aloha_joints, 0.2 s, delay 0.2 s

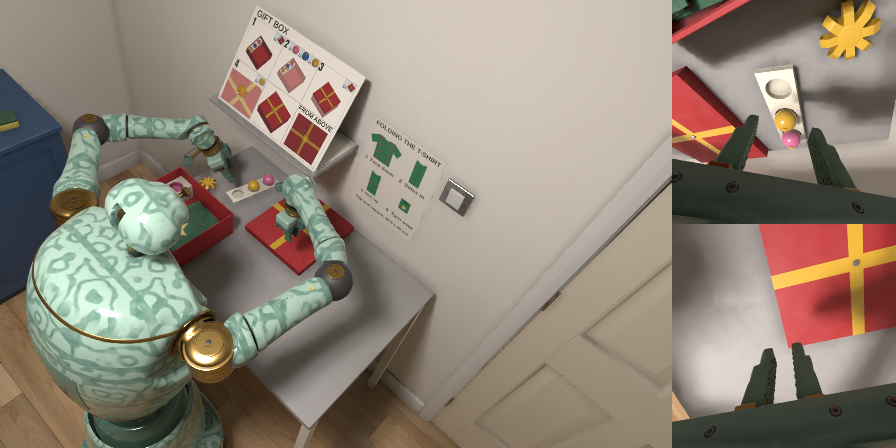R joints 106 17 -90 84 129 -111 12, 545 -55 939, 0 1 -100, 100 1 0, 19. L joints 98 59 -92 95 -112 68 -17, 608 291 890, 37 -26 -89, 58 82 0, 55. Torso joints 240. Base. Camera -160 -599 2097, 56 32 -77, 65 -74 16
[1.712, 1.021, -1.607, 1.656, -1.951, 1.181, -0.294, 0.50, 1.850, 0.305, -1.574, 1.459, 2.260, -1.935, 0.204, 0.17, 0.240, 0.000, 0.000, 0.000]

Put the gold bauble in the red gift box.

[1.614, 0.903, -1.581, 1.518, -2.003, 1.028, -0.166, 0.50, 1.850, 0.305, -1.574, 1.459, 2.260, -1.935, 0.204, 0.17, 0.240, 0.000, 0.000, 0.000]
